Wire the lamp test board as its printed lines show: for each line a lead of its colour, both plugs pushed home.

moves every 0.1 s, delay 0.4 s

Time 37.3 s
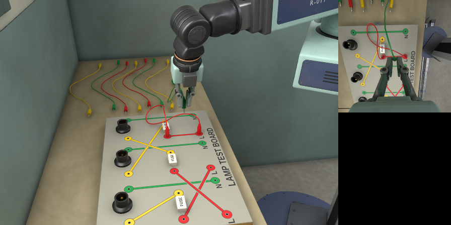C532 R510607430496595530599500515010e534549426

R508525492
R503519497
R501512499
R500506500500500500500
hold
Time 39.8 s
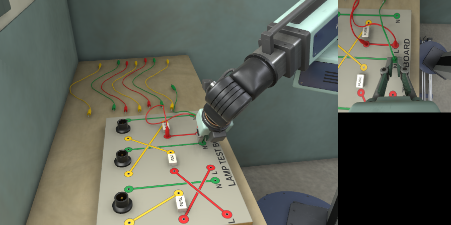C532 R522625417488582557598500520010e547571400

R500512500
R500512500
R500511500
R500508500
R500504500
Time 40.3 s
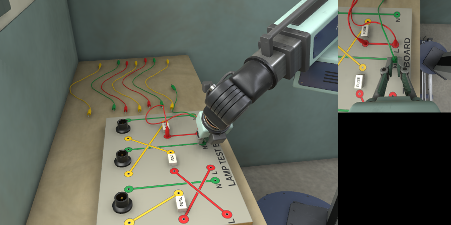C532 R522627417488581557598500520010e547572399

R500501500
R500500500
hold
hold
hold
R500500500500500500510
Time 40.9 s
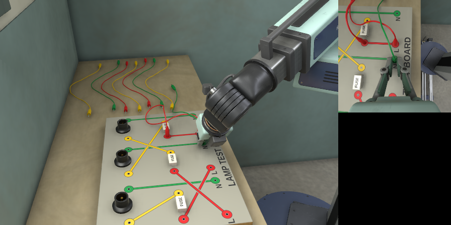C532 R522628417488581558598500521010e547573399

hold
hold
hold
hold
hold
hold
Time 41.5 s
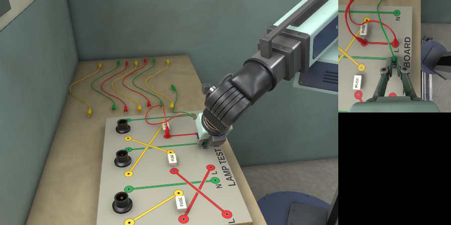C532 R522628417488582557598500520010e546573399

hold
R500494499
R500486498499499500500
R496473497497497500500
R490464498495494499500
R477462504489486496500
R465466512483477493500
R456476523478467489500
